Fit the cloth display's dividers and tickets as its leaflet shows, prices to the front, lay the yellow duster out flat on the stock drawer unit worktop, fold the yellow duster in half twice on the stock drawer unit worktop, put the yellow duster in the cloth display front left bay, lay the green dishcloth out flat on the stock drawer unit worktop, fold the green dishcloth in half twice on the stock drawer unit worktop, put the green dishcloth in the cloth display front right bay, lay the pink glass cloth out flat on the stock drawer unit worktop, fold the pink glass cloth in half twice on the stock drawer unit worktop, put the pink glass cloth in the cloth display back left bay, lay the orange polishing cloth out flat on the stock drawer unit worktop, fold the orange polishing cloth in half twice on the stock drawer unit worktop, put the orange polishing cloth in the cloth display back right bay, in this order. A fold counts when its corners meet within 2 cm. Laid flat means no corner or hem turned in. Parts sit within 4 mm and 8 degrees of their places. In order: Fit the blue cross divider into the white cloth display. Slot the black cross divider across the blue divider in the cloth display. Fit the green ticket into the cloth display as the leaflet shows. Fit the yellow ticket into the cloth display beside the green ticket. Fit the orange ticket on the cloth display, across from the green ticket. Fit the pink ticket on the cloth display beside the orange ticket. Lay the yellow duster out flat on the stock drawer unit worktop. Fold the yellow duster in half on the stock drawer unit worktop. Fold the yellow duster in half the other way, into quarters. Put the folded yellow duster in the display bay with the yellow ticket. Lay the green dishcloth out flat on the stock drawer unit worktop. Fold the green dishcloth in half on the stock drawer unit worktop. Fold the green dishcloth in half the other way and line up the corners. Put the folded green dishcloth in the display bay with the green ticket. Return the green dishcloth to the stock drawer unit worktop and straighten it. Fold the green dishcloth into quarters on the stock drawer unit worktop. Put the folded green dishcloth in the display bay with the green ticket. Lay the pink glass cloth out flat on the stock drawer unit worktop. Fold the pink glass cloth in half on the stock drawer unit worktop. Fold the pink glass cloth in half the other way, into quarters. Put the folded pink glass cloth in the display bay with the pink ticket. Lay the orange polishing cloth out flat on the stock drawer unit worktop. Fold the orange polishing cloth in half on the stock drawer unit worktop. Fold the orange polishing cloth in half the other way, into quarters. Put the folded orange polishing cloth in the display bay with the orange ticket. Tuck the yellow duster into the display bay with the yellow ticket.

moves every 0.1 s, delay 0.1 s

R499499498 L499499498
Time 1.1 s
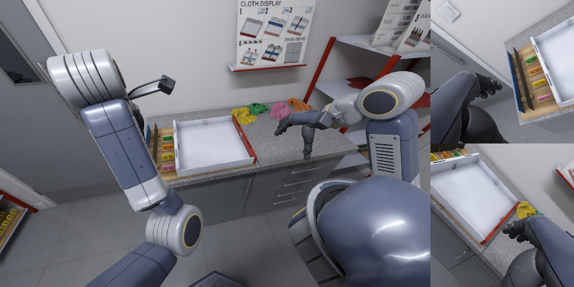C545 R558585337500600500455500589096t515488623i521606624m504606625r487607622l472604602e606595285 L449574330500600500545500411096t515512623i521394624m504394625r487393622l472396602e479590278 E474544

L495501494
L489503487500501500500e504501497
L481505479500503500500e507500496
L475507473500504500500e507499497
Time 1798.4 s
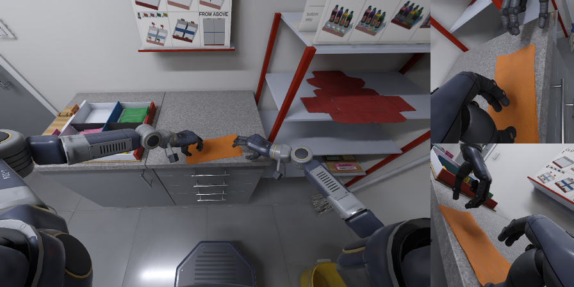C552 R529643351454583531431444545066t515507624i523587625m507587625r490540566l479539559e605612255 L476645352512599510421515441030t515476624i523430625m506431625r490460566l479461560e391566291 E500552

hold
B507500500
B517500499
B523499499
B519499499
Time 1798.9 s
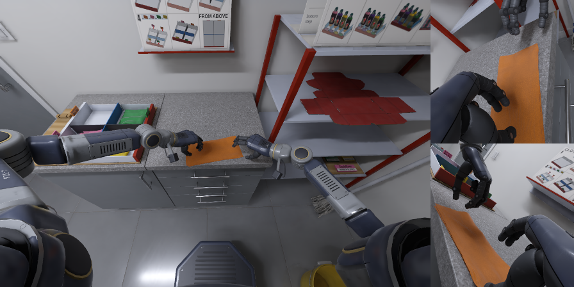C552 R529643352454583531431444545066t515507624i523587625m507587625r490540566l479539559e605612257 L476645352512599510421516441030t515476624i523430625m506431625r490460566l479461560e392567292 E500552

hold
hold
hold
L500497495
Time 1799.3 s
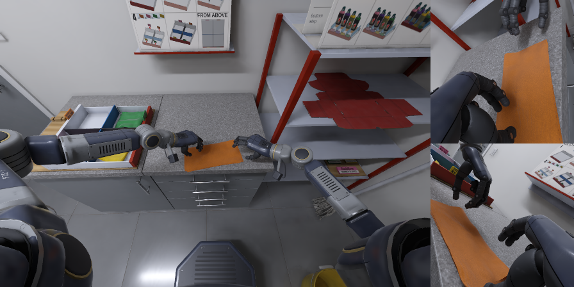C552 R529642350453583531431444545066t515507624i523587625m507587625r490540566l479539559e605612255 L476645351512599510421516441030t515476624i523430625m506431625r490460566l479461560e391566291 E500552

hold
hold
R500501502
hold
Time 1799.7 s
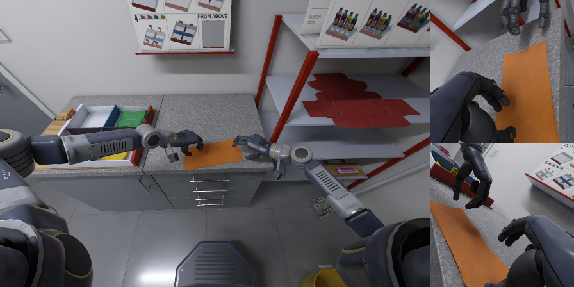C553 R529643351453583531431444545066t515507624i523587625m507587625r490540566l479539559e605612255 L476645352512599509421515441030t515476624i523430625m506431625r490460566l479461560e392566290 E500552

hold
hold
R500500498498500497500i500499500m500499500 L500500499500500501500
R500502499496500494500t500501500 L501502500499500501500
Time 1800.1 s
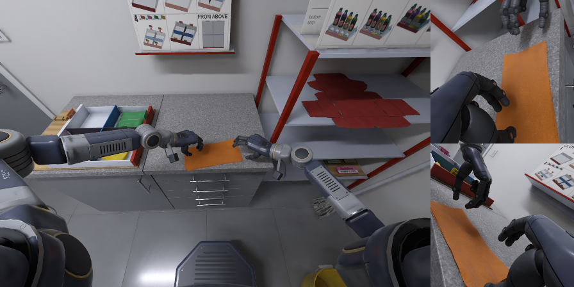C552 R529643351455584530430446546066t515507624i523587625m507587625r490540566l479539559e606611257 L476645352512599510421515441030t515476624i523430625m506431625r490460566l479461560e392566292 E500552

R500503498494501492500t501506500i500497500m500497499 L501503500498500502500
R500503497493501490500t500503500m500497500 L501503500498500503500
R500503497492501489500t500506500i500497500m500497500 L501503500498500503500
R499503497492501489500t500501500i500498500m500498500e513463531 L501503500498500503500
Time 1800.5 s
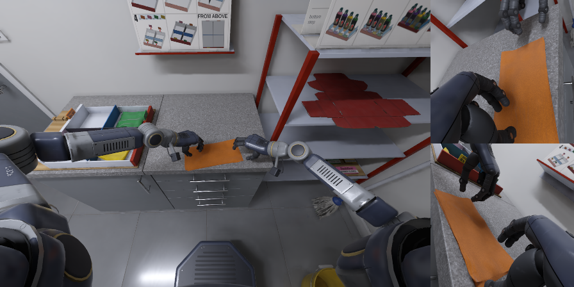C552 R529645350466591523424459551059t515510624i523584625m507584625r490540566l479539559e611603262 L477646352509599507420511441030t515476624i523430625m506431625r490460566l479461560e393565293 E500552

R499504497492501489500t500506500i500497500m500497500 L501503500498500503500
R500504496492501488500t500501500 L501503499498500502500
R500504496492501488500t500506500i500497500m500497500 L501503499498500502500
R500504497492501489500t500499500 L501504499498500503500
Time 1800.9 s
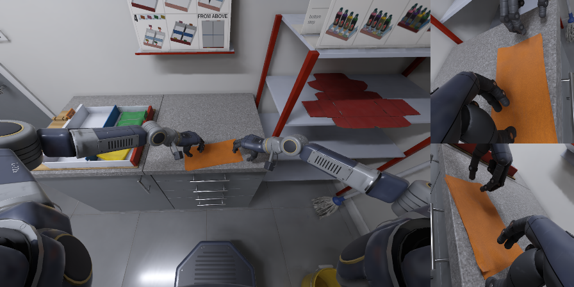C552 R530647348485598510419482556051t515515624i523581625m507581625r490540566l479539559e615585278 L477648352505600503420505440030t515476624i523430625m506431625r490460566l479461560e396564296 E500552

R500506498492501490500 L500506499
R500509498493500490500t500498500 L501508499500500501500
R499511499494500490500 L500510499500500501500
R499511500494500491500 L500511499
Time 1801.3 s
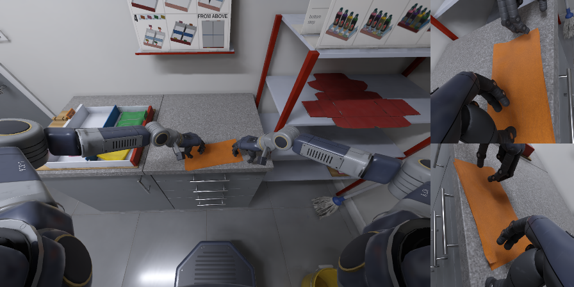C552 R531651347501600499418501558051t515514624i523580625m507580625r490540566l479539559e611579287 L477652352502600502420503440030t515476624i523430625m506431625r490460566l479461560e398566297 E500552

R499509500495500493500e489493517 L500510499
R499506499497500495500e492494512 L500507498
R500503499
hold
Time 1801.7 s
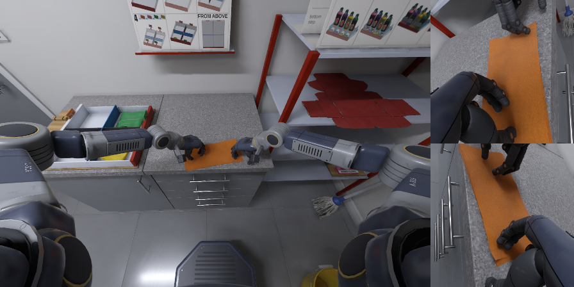C552 R531654347509599494419510557051t515514624i523580625m507580625r490540566l479539559e608577292 L477655352502600502420503441030t515476624i523430625m506431625r490460566l479461560e398568297 E500552

R500499499500500500500 L501499499
hold
hold
hold
R499500498
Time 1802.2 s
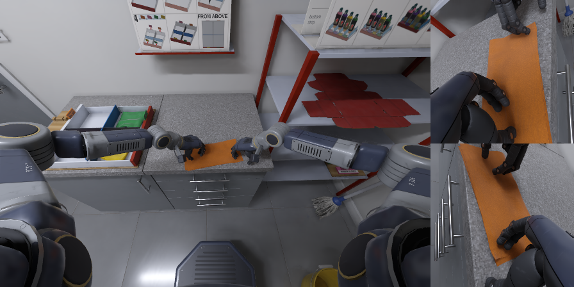C552 R531654347509599494419511557051t515514624i523580625m507580625r490540566l479539559e608577292 L477655352502600502420502440030t515476624i523430625m506431625r490460566l479461560e398568297 E500552

L499499499
R499500499
L500500499
hold
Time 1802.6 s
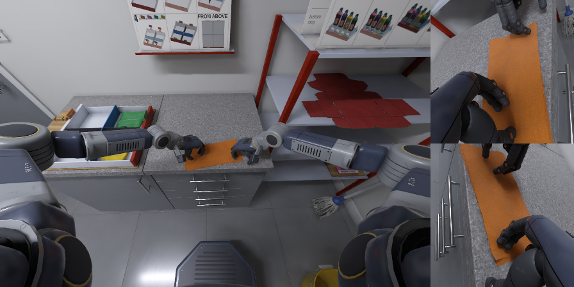C552 R531655347509599494419511557051t515514624i523580625m507580625r490540566l479539559e608577292 L477655352502600502420502440030t515476624i523430625m506431625r490460566l479461560e398568297 E500552

hold
R500501499 L500500499
R500503499 L500502499
R500503499 L500503499
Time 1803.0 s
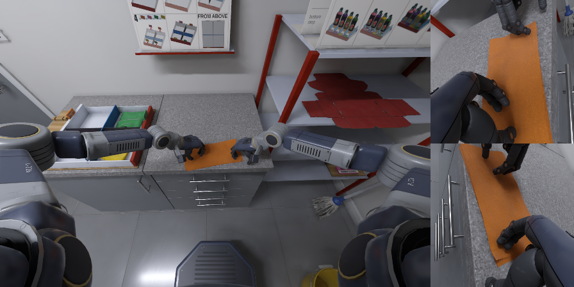C552 R531655347509599494419511557051t515514624i523580625m507580625r490540566l479539559e607577292 L477656352502600502420502440030t515476624i523430625m506431625r490460566l479461560e398569297 E500552

R500502499 L500503498
hold
L500502499
R501501498
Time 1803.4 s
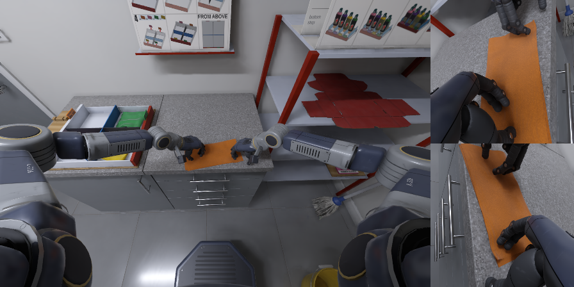C552 R531656348508599494419510557051t515514624i523580625m507579625r490540566l479539559e607578292 L477657353502600502420503440030t515476624i523430625m506431625r490460566l479461560e398569298 E500552

R501501497499501500500i501500500 L501501499500501500500t500500501
R501502496499502500500 L501501499500502500500
R501501495500502500500 L502501499500502500500
R501501493500503499500m499500501 L502501499500503500500
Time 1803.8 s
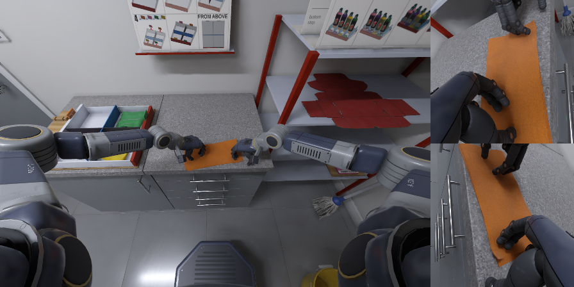C552 R531656347508600494420510559051t515514624i524580625m507580625r490540566l479539559e608578291 L478656353501600501418502442031t515477625i523430625m506431625r490460566l479461560e399570298 E500552

R502501493500503499500 L502501500500503499500
R502501492499504500500 L502501500500503499500t501498500
R502502492499504500500 L502500499500504500500
R501502491499504499500i500500501 L503501499501504500500
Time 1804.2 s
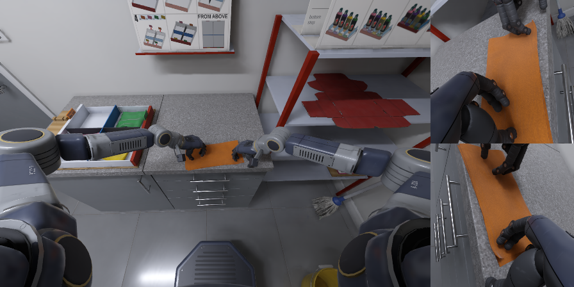C552 R532656344507600494423510563051t515514624i524579625m506580626r490540566l479539559e610578290 L478656353502600501416502446030t515476625i523430625m506431625r490460566l479461560e399572297 E500552

R501501491499504499500 L503501500501504500500
R502501491499504499500 L502500500500504500500t500499499
R502502491500504500500m501499500 L502500500500504499500
R501502491500504500500 L503501499500504499500t500499499
